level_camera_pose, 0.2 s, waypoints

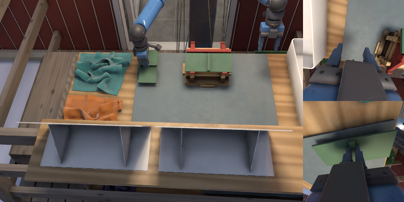R -120 1306 1134, 10 100 -1, 8 0 100, 13. L 458 1167 1075, -2 97 -26, -100 0 7, 60. Base. Camera 1366, -6 82 57, 100 7 0
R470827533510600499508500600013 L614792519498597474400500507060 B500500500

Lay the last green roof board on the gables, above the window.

R475809533505600496489505599000 L614792519498597474400500508060
